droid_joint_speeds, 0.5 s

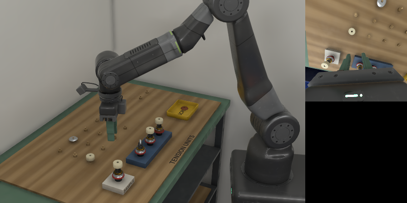R joints -16 33 82 0 66 -166, 554 78 111, -1 0 -100, 4 -100 0, 34. Torso joints 412. Camera 285 1140 780, 12 -88 -46, -99 -14 0

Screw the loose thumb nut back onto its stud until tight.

[0.02, 0.40, -0.33, 0.00, -0.07, -0.01, 0.69, 0.000]
